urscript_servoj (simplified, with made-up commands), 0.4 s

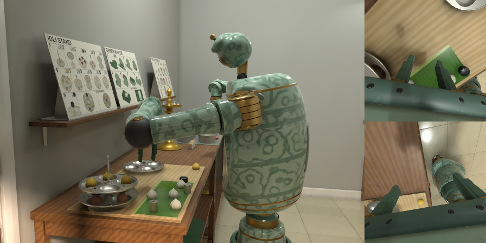R joints 82 122 -70 122 -104 106 53, 241 -510 193, 0 17 -99, -100 -7 -2, 110. L joints 88 23 -79 110 111 -110 68, 460 29 129, 12 -15 -98, -78 -62 0, 45. Torso joints 270. Base. Camera 73 1203 448, 20 -97 -14, -98 -20 1
right: servoj([1.4276, 2.1377, -1.2273, 2.1245, -1.8100, 1.8550, 0.9164])
right: rq_move(0)
left: servoj([1.5354, 0.4098, -1.3710, 1.9120, 1.9346, -1.9247, 1.1797])
left: rq_move(152)
set_torso([0.270])
set_base([0.000, 0.000, 0.0000])

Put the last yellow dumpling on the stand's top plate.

right: servoj([1.4282, 2.1368, -1.2313, 2.1240, -1.8103, 1.8519, 0.9173])
left: servoj([1.4855, 0.2068, -1.4177, 1.9413, 1.7880, -1.8688, 1.2465])
set_base([0.000, 0.000, -0.0001])
